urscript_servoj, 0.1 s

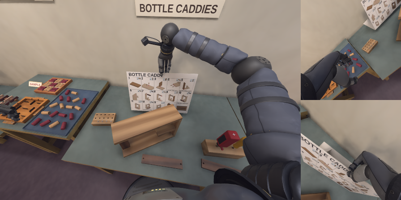R joints 96 35 -82 82 73 -90 58, 625 -185 327, -23 5 -97, 95 -22 -24, 0, tips 13 38 124, 17 50 125, 4 52 125, -13 50 122, -28 53 109. L joints 47 104 -44 104 117 -58 -28, 427 481 314, 0 0 -100, -88 48 1, 45, tips 15 -17 124, 21 -77 125, 4 -77 125, -12 -77 122, -28 -79 109. Torso joints 743. Base. Head -12 47. Camera 129 -16 654, 67 -14 -73, -21 -98 0
servoj([1.6751, 0.6137, -1.4292, 1.4347, 1.2805, -1.5744, 1.0209]) # right
rq_move(255) # right
set_thumb([0.013, 0.038, 0.124]) # right
set_index([0.017, 0.050, 0.125]) # right
set_middle([0.004, 0.052, 0.125]) # right
set_ring([-0.013, 0.050, 0.122]) # right
set_little([-0.028, 0.053, 0.109]) # right
servoj([0.8187, 1.8117, -0.7628, 1.8236, 2.0337, -1.0183, -0.4970]) # left
rq_move(136) # left
set_thumb([0.015, -0.017, 0.124]) # left
set_index([0.021, -0.077, 0.125]) # left
set_middle([0.004, -0.077, 0.125]) # left
set_ring([-0.012, -0.077, 0.122]) # left
set_little([-0.028, -0.079, 0.109]) # left
set_torso([0.743])
set_base([0.000, 0.000, 0.0000])
set_head([-0.2082, 0.8202])

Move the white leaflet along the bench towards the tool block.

servoj([1.6760, 0.6770, -1.4126, 1.4267, 1.2856, -1.5754, 0.9557]) # right
set_thumb([0.018, 0.059, 0.116]) # right
set_index([0.019, 0.038, 0.121]) # right
set_middle([0.004, 0.048, 0.122]) # right
set_ring([-0.012, 0.047, 0.121]) # right
servoj([0.8195, 1.8138, -0.7648, 1.8247, 2.0356, -1.0167, -0.4986]) # left
set_thumb([0.014, -0.018, 0.125]) # left
set_middle([0.004, -0.077, 0.126]) # left
set_little([-0.027, -0.079, 0.109]) # left
set_base([0.000, 0.000, 0.0002])
